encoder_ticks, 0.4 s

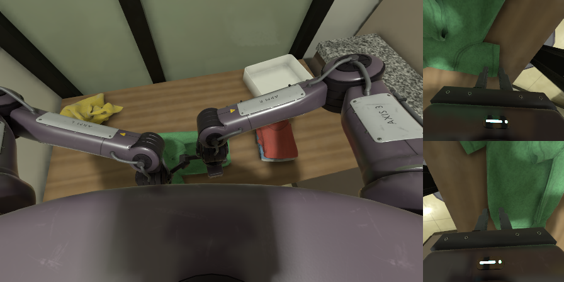R joints 79 12 -111 110 -71 -23 86, 311 -1 45, 7 1 -100, 98 20 7, 24. L joints 75 42 -119 133 -68 -36 121, 229 153 36, 3 2 -100, -83 -56 -3, 24. Torso joints 761. Base. Head 0 64. Camera 117 2 671, 43 0 -90, 0 -100 0
2946,2182,782,3304,1237,1790,3026,24,2901,2525,690,3560,1273,1636,3429,24,761,0,0,2048,2049,2777

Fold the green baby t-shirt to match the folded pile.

2911,2168,761,3258,1268,1767,3013,24,2875,2525,678,3528,1311,1612,3382,24,762,0,0,2048,2049,2777
